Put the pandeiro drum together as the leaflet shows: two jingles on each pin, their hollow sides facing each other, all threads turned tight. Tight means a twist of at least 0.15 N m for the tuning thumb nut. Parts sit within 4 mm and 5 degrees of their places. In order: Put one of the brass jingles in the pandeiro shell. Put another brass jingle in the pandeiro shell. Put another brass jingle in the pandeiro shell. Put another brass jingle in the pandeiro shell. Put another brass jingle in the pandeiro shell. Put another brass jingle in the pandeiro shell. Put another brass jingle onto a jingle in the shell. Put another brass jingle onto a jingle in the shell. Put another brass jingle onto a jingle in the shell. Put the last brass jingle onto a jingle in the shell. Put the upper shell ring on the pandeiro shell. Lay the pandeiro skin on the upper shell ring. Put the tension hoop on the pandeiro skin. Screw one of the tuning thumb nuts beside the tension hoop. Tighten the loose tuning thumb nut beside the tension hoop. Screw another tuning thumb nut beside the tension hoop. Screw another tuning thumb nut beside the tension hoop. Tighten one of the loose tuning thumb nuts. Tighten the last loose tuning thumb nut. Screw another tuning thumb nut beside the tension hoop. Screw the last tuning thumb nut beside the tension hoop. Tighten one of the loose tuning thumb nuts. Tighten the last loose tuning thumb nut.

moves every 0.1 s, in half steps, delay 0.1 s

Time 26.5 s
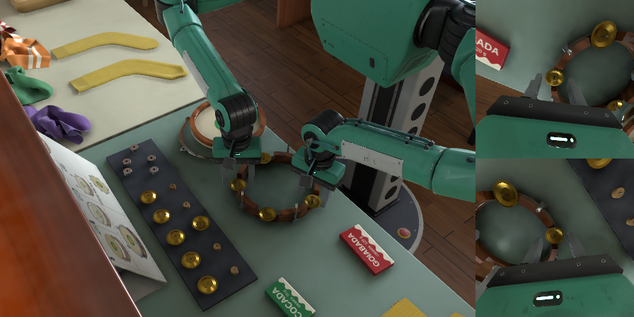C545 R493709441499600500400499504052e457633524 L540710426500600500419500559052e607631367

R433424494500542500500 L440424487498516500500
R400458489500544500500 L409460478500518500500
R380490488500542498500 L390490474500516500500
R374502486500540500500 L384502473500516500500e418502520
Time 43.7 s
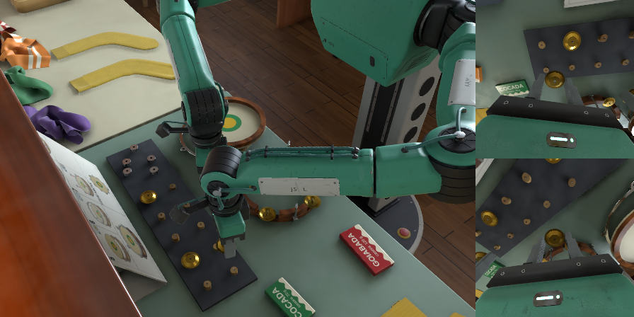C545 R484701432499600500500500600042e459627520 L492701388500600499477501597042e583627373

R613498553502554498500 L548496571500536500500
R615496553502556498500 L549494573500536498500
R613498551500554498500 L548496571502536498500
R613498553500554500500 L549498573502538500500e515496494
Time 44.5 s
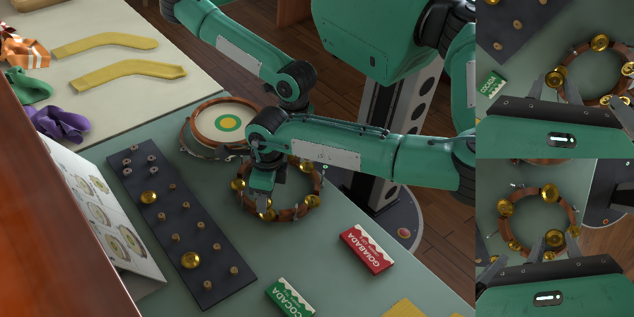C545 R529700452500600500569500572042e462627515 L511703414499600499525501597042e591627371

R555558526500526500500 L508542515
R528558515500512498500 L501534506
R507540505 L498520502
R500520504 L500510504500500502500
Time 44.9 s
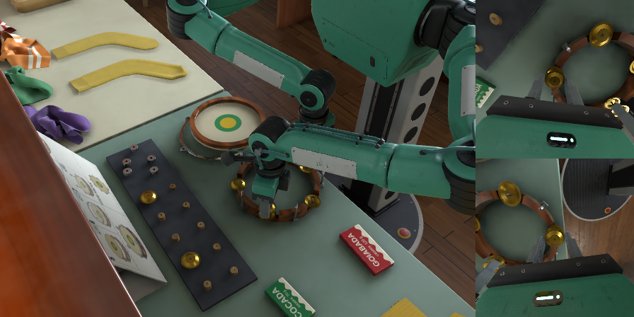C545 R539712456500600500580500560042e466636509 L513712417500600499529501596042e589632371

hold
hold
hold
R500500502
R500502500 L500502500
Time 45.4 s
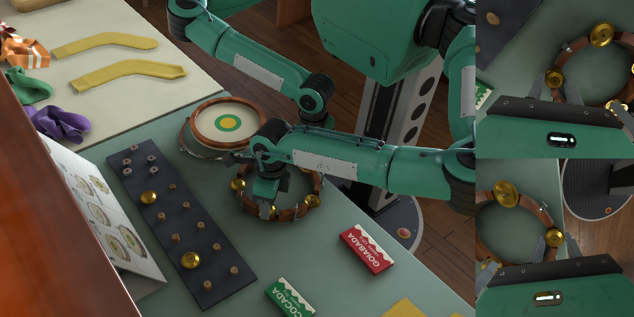C545 R539713457500600500580500560042e466636509 L513712417499600500529501596042e590633371

R502504498 L500506498
R502506498 L502506500
R502506500 L502504502
R502504502 L500504504e492500503
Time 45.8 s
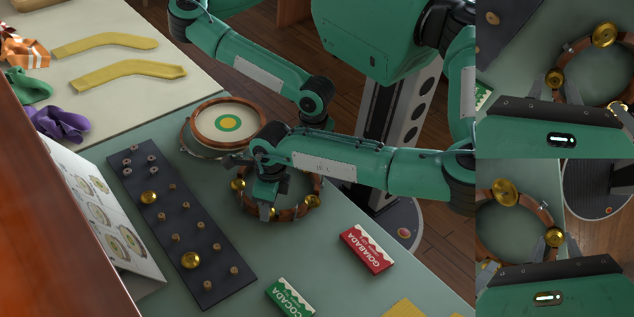C545 R539714456500600500580500560042e467637509 L513714416499600500529500596042e590633371

R500504502 L500504502e492500503
R500504502 L500504502e492500503
R500504502 L500504502
R500504502 L500504502
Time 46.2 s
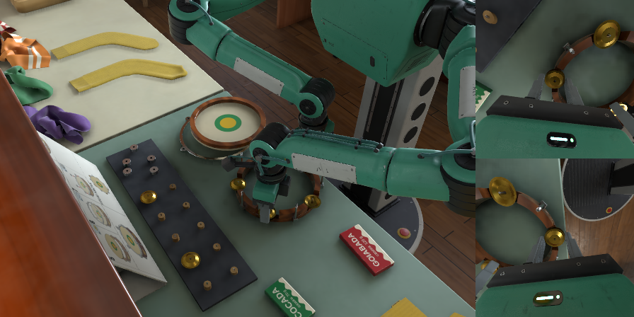C545 R539715456500600500580500560042e467638509 L513715416500600500529501596042e590633371

R500504504 L500504504
R500504502 L500502502
R500500502
hold
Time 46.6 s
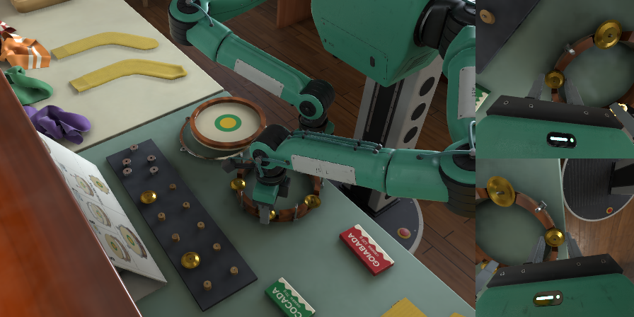C545 R539716456500600500580500560042e467639509 L513716416499600500529500596042e589634371

hold
R500498502500500500510 L500498502500500500510
hold
hold
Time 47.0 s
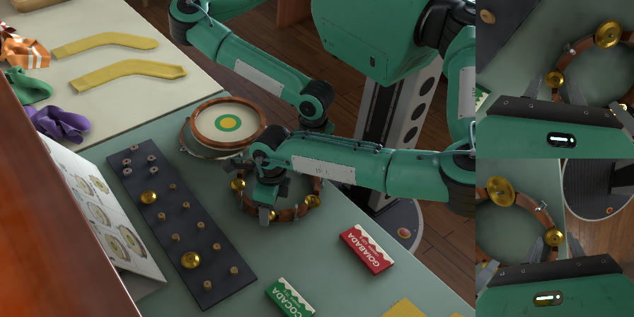C545 R539716456500600500580500560052e467639509 L513716416499600500529500596052e589634371

hold
R500494502 L500496504
R500470502500496500500 L500484504
R494442503498490500500 L500468502500498498500
R471422497498468500500 L500450500500490498500
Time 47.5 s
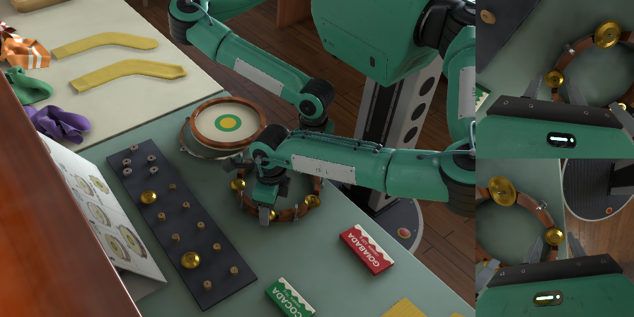C545 R539714456500600501579500561052e467637509 L513715416499600500529500596052e589633371

R442422489500446500500 L494440499500480500500
R409450478500442500500 L478440486500468500500
R388482473500446500500 L461448472500460498500
R378500472500448500500e470490552 L445470462500460498500e469488510
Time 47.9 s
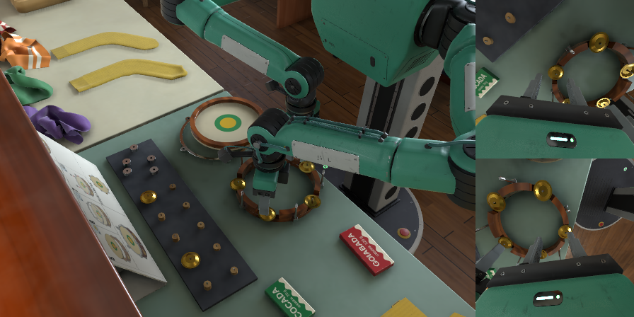C545 R524699452500600500552500586052e460627518 L510702414500600500511500599052e589628371

R378504472498448500500e475492545 L439490457500464500500e461494513
R378502472498448502500 L438500455500466500500
R380502472498450502500 L438502455500468500500
R378502472498448500500 L436504453500468502500
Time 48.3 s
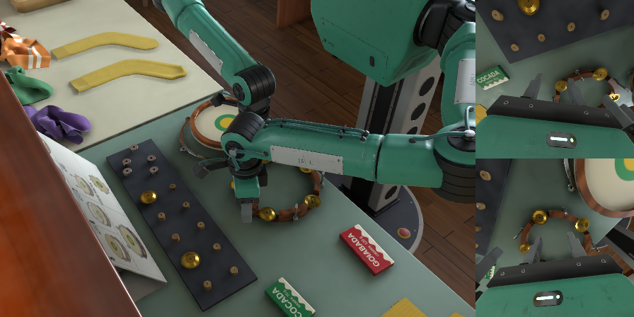C545 R501700447500600500520500598052e456625525 L498700405501600500487500599052e583627373

R380502472500448500500 L436504455498468502500
R378502472500448502500 L436506455498468500500e447508526
R380506472498448502500 L441512456498468500500e447510526
R380518472498448502500 L447526462498468502500e449520528
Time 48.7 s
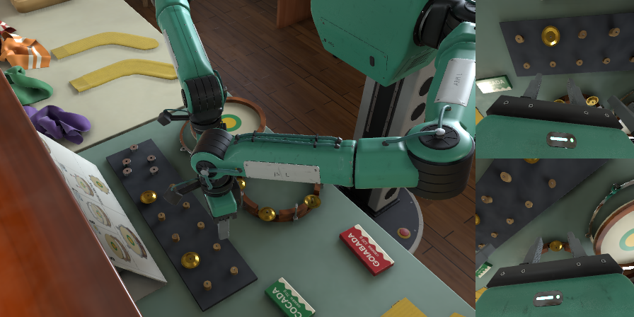C545 R475701440501600501482500598052e454626529 L484701395501600500463500593052e574629377

R388532475498450502500 L456538469500470502500e457530525
R396534474498458502500 L463532472500478502500
R411542478500468500500 L471528479498486500500
R431524482498482502500 L478512484
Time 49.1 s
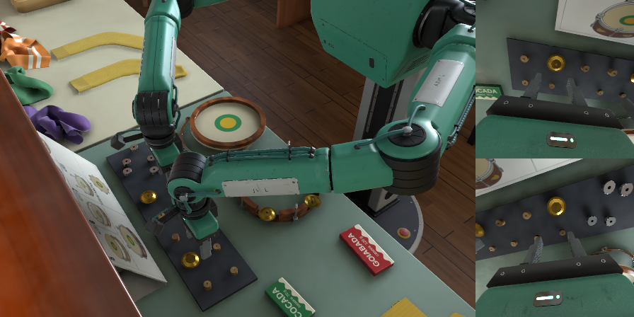C545 R447708434501600500447500585052e457634524 L473709387501600501444500583052e564634384

R457514491 L487508491
R481502496
R496498498
L500498502
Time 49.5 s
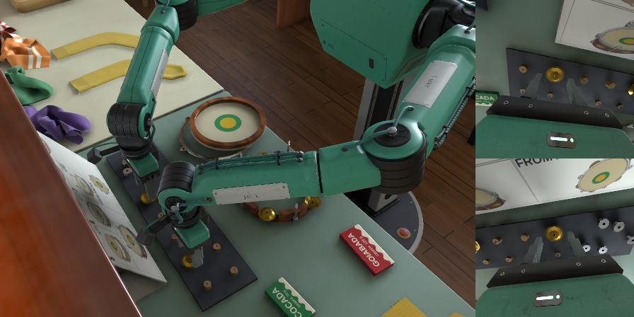C545 R439711432500600500443500582052e458636522 L470711385500600500442500582052e562635385

hold
hold
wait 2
R504498502
hold
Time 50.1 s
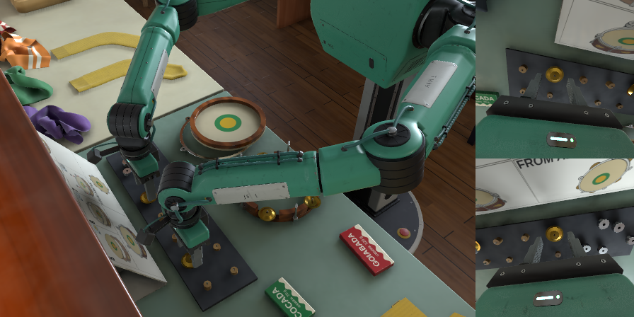C545 R439711432500600500443500582052e458636522 L470711385500600500442500582052e562635385

hold
hold
R502506502 L502506502
R502516502 L502516502
R502522502 L502522502
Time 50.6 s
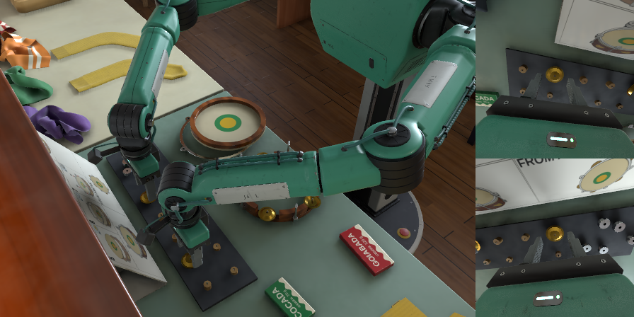C545 R439711432500600500443500582052e458636522 L470711385500600500442500582052e562636385

R500520502 L500520502
R502516504 L502518502
R502512504500500500484 L502512502500500500484
R500506502 L502506500
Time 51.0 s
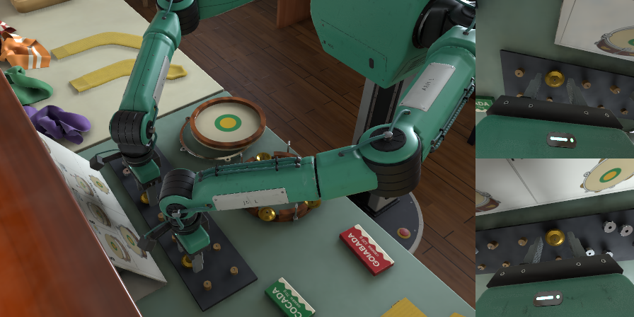C545 R439717432500600500443500582052e459639521 L470717385500600500442500582052e561639386

hold
hold
R500496502 L502498502500500500492
R500486502500500500493 L502488502
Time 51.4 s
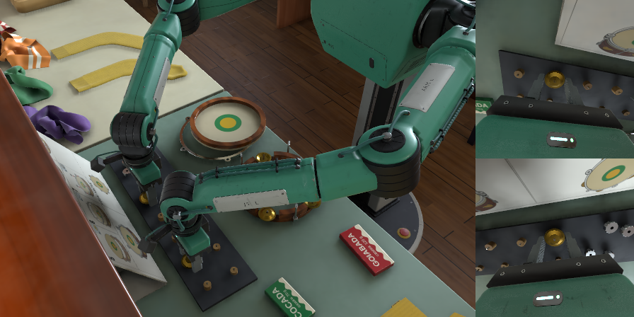C545 R439717432500600500442500582042e459639521 L470717385500600500443500582042e561639386

R502472502500500500504 L502474502
R509456507500502500500 L509456507500498502500
R524446513 L524444515500496500500
R551440524500506500500 L552440530500492500500e539462471
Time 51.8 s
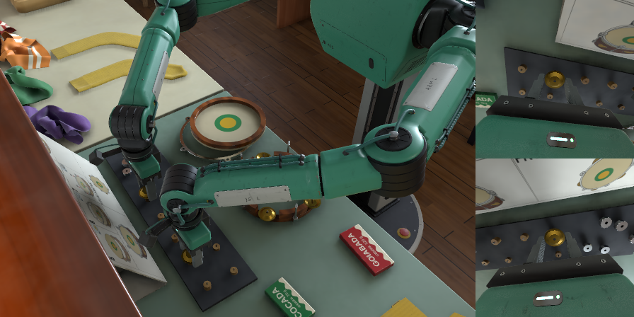C545 R441709433500600500443500582042e457635523 L472709386500600500441500581042e564635383

R577442535500510500500 L576442546500488500500e560460461
R596458547500512500500 L595458556500486500500e574472459
R605480552502512498500 L602480561502486498500e573488465
R606488550502512498500 L602490561502486498500e569488470
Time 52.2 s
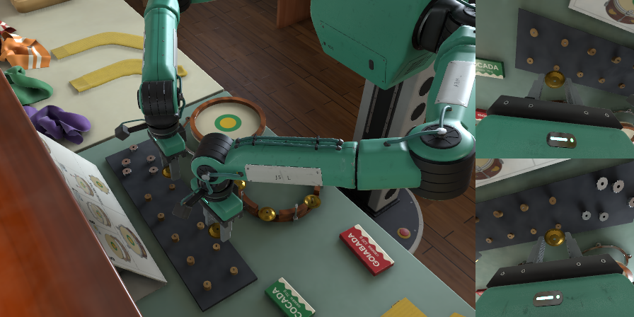C545 R460700441499600499450500587042e453628533 L490700397499600500434500575042e580628374

R608498550502510498500 L604498561502486498500e566496474
R606500550502510498500 L604498561502486498500e564500479
R607496552502512498500e498502504 L604496563502486498500e560498483
R609496552500512500500e498498504 L606498564502486498500e557498487
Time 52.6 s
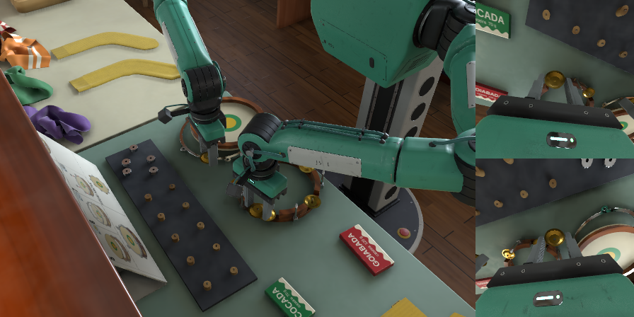C545 R483700452500600500458500591042e451626537 L512700409499600500426499568042e595626369

R605498552500512500500e502500496 L604498563500486498500
R605502552502512498500e505504487 L602500561500486498500
R600512547502512498500e506508481 L597508557502486498500
R577538535 L576534546502490498500
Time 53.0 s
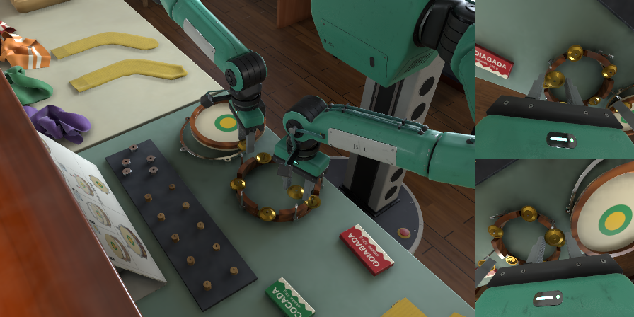C545 R505701462500600500466500594042e452626535 L534701422499600500420500560042e606626367

R549556523500504498500 L550556531500494498500
R521556512 L522556518
R507538505 L505540507500498500500
R500518504 L500520504
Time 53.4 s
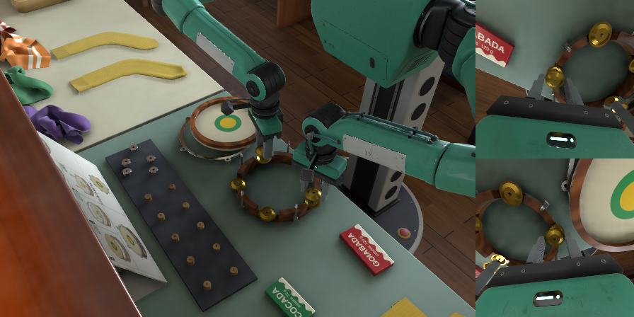C545 R511712464501600500468500595042e453633533 L540711426500600500418500557042e608633367

R500504502 L502504502
hold
hold
hold
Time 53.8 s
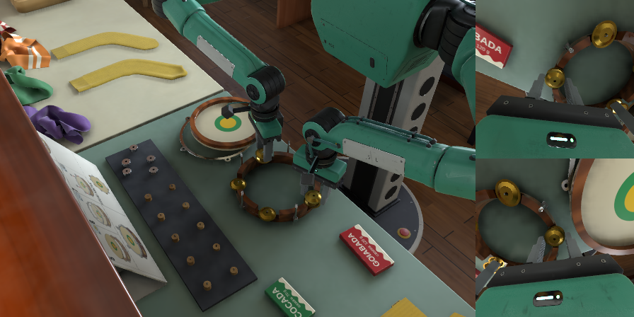C545 R511712464501600500468500595042e453634533 L541712426500600500418500557042e608633367

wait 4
R500502504 L500500504
R503504506 L498504504
R503506508 L498506504
R503506506 L500506504
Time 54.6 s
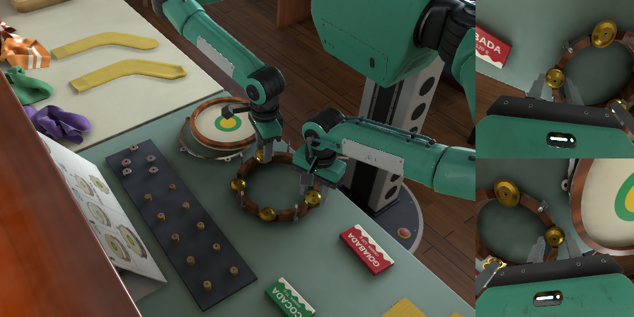C545 R512713465501600500468500595042e453634533 L540713426500600500418500557042e607634367

R502506504 L500506502
R500506502 L500504502
R500506502 L500504502
R500504502 L502504502
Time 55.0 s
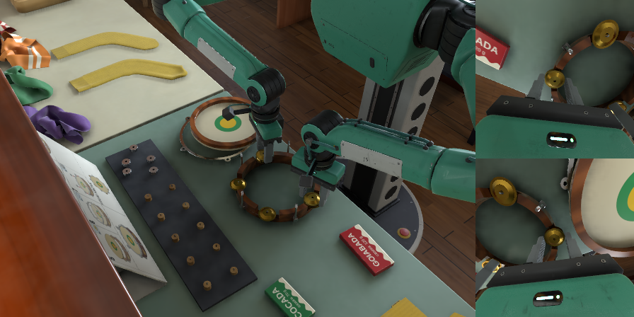C545 R512715465501600500468500595042e453635533 L540714426500600500418500557042e607634367

R500504502 L502504502
R500504502 L502506504
R500504502 L500504504
R500502502
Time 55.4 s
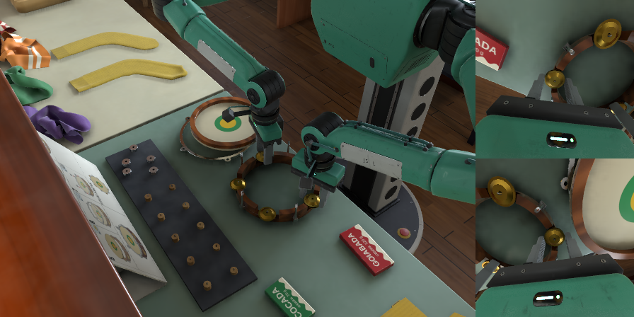C545 R512716465501600500468500595042e453636533 L540716426500600500418500557042e607635367

hold
hold
R500498502500500502510 L500498502500500500510
hold
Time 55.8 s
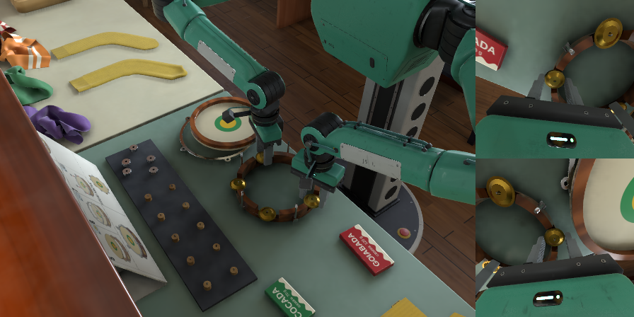C545 R512716465501600500468500595042e453636533 L540716426500600500418500557042e607635367

R500498502500500500500
hold
R500488502 L500488502
R500462502 L502464502500502500500
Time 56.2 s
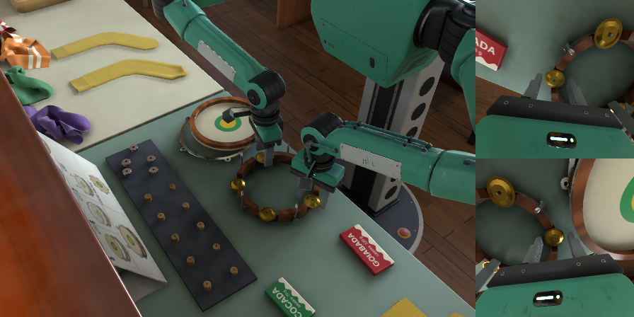C545 R512716465500600500468500595052e453636533 L540716426500600500418500557052e607635367

R493436511500494502480 L495438509500506502480
R478420533500488502500 L479420529500512502500e466458504
R456424559500484500500 L460424553500516500500
R433454582498482500500e472464610 L438454578500518498500
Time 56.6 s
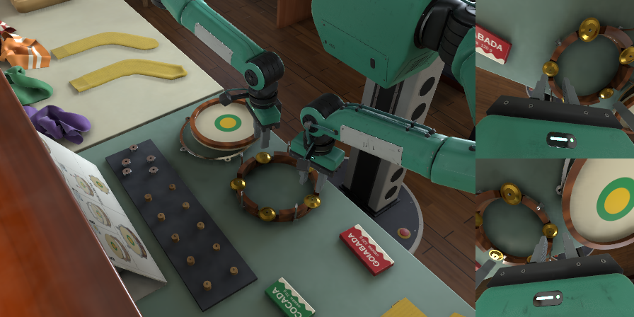C545 R507701471499600500461500592032e450626542 L536701431499600501423499563032e601627368

R420486596500484500500e476482628 L426484591500516498500
R419500600500484500500e484490639 L422496595500516500500
R421500598500484500500 L424498595500516500500
R423498597502486500500 L426498595500516502500
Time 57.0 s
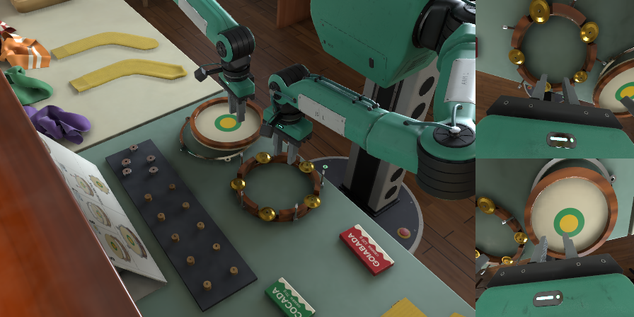C545 R492699489500600499451501587032e447623564 L521699449500600500430500571032e580627374

R424500595502486500500 L430500591500514502500
R430502589500488502500 L435504584500514500500e407506565
R440510573500490502500e523498594 L443510569500512500500e424508557
R461518547502492502500e516500554 L465518544500508502500e458514539
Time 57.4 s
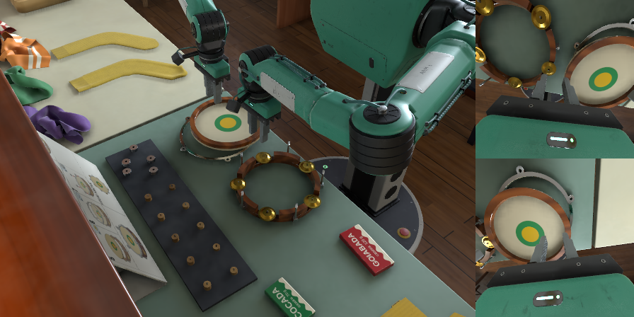C545 R476700509500600499443501582032e450624594 L506700468501600500438501579032e556629389

R482518522 L484520520
R497510506 L496510504
R500500502500500500500 L500500500
R502500502
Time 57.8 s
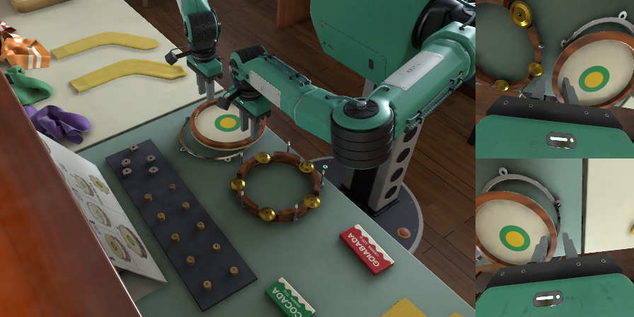C545 R472703514500600500440500580032e452624602 L502703472500600500440500580032e550631394

hold
hold
hold
R506498495 L504498496
L506498495
